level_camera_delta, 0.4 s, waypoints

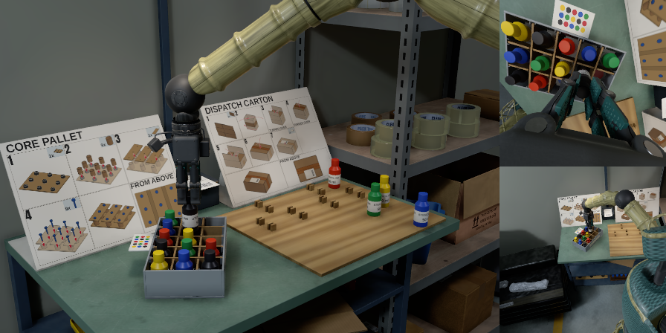R -139 513 1279, 0 100 0, -2 0 100, 20. Base. Camera 670, 0 33 94, 100 0 0

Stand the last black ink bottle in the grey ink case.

R501552500500500500495 B500500500
